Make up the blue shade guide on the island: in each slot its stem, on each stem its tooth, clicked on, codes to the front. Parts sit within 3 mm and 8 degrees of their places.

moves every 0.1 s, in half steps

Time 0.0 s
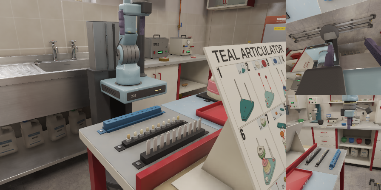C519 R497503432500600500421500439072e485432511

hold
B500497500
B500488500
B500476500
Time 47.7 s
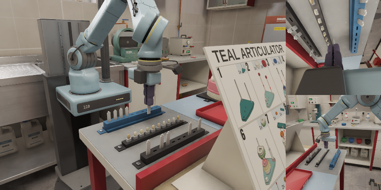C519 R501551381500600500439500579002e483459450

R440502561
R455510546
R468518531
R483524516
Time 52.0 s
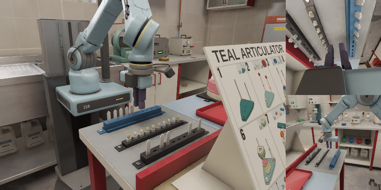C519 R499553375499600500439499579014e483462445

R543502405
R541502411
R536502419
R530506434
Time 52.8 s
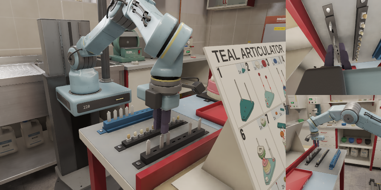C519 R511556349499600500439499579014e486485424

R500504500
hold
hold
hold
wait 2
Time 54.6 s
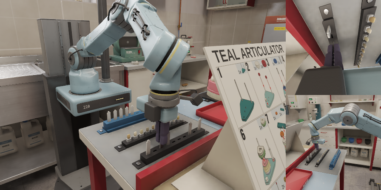C519 R510563350500600500439500579002e487487424

hold
hold
R500478500
R499456502
R495444509
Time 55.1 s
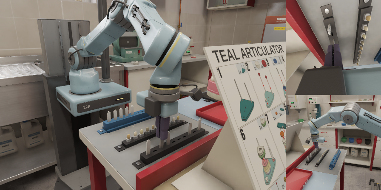C519 R510558350500600500439500579002e486484424

R494450520
R487464541
R478482563
R472492583
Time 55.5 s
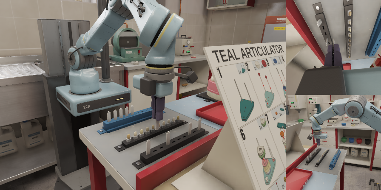C519 R507551358500600500439500579002e485473433

R467498596e498434576
R465500601e494436576
R466500602
R466498595
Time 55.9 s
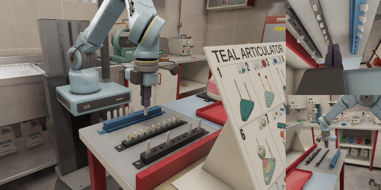C519 R500551380500600499439500579002e483459449

R470502586
R477510569
R484518548
R492524523
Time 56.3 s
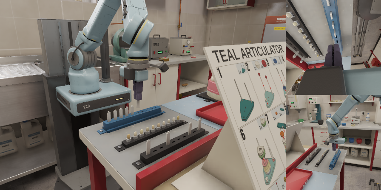C519 R495553395500600500439500579002e479452458

R498524508
R500516500
hold
R500500500
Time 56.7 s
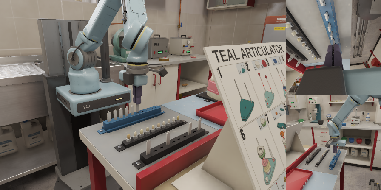C519 R495556396500600500439500579002e480453457

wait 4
R500502500
R500504500
R500506500
R498506499
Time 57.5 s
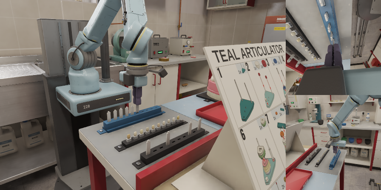C519 R495557396500600500439500579002e480453457

R498508499
R500510500
R500514500
R500518500
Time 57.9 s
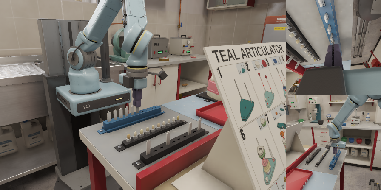C519 R494559396500600500439500579002e481454456

R500514500
R499510502
R500510500
R498510499
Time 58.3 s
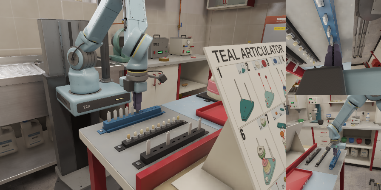C519 R495562396500600500439500579002e482455455

R500508500
hold
hold
R500500500
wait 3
R500500500500500500510
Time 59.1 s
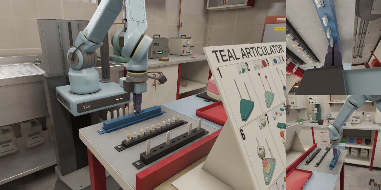C519 R495562396500600500439500579002e482455455

R500500500500500500508
hold
hold
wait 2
R501484498
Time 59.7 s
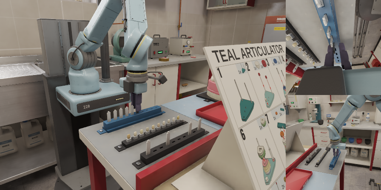C519 R495562396500600500439500579014e482455455

R502468496
R507460495
R518462491
R541476479
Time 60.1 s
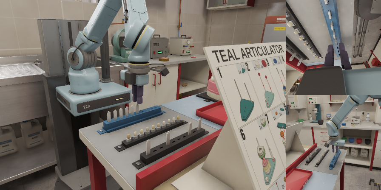C519 R497554395500600500439500579014e480453457

R562490467
R582500455
R592502451
R594502450500500500500
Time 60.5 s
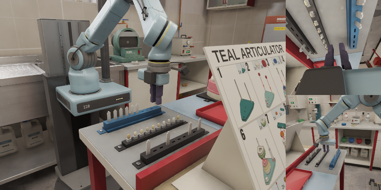C519 R513553386499600500439500579014e488462452

R593502452
R591500453
R585502455
R567506463
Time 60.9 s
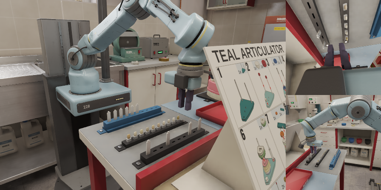C519 R532553376499600500439499579014e496476444

R549510472
R529516484
R514520491
R504514497
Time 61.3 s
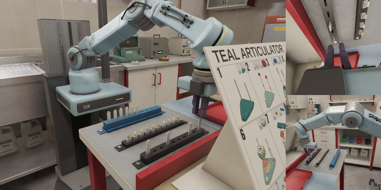C519 R539556372499600500439499579014e499485439

hold
hold
hold
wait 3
R500510500
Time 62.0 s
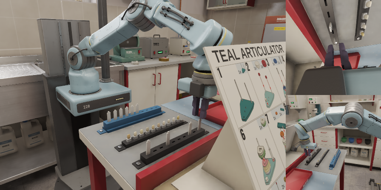C519 R540557371499600500439500579014e499485439

R500518500
R499524502
R499524502
R498520504
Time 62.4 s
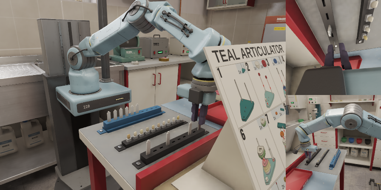C519 R539562372499600500439500579014e500487439

R499512502
R499506502
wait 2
R499500502500500500486
hold
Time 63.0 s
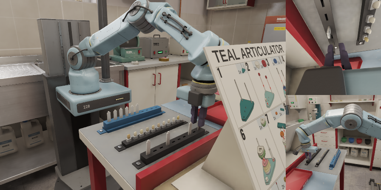C519 R539563372499600500439500579014e500487439

hold
hold
hold
hold
hold
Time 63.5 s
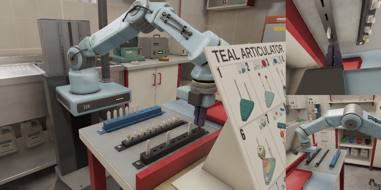C519 R539563372500600500439500579002e500487439

hold
hold
hold
R500478500
R499456502
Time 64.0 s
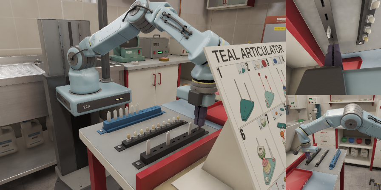C519 R539563372499600500439500579002e500486439

R493444505
R483448511
R465466524
R446482535
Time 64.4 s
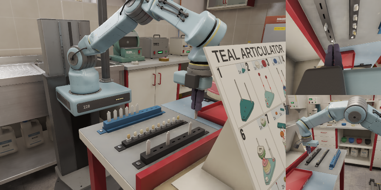C519 R535552375500600500439500579002e497477443

R428492546
R415496554
R409498561e464432551
R412500560
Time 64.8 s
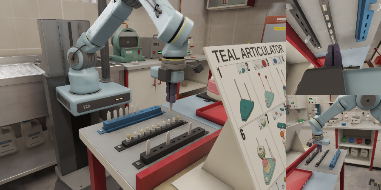C519 R518550386500600499439500579002e489462454

R415500557
R422500549
R438508540
R459518526
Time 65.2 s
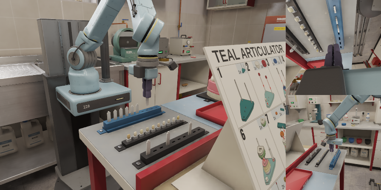C519 R501551397500600500439500579002e481452460

R480526512
R493526505
R497516501
R500506500
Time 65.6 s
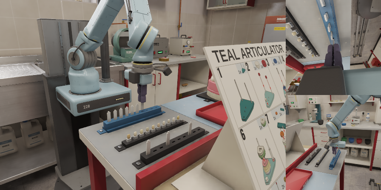C519 R498556399499600500439500579002e481453460

hold
hold
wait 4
R500502500
R500506500
